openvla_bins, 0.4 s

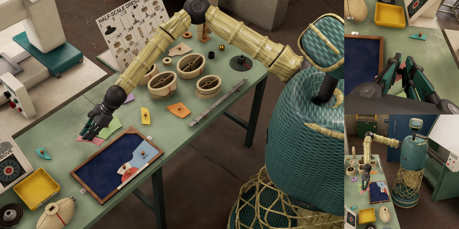R -365 88 1678, -59 72 36, -46 -68 57, 13. Camera 2176, -2 -65 -76

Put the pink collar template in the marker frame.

128 148 112 127 88 80 0
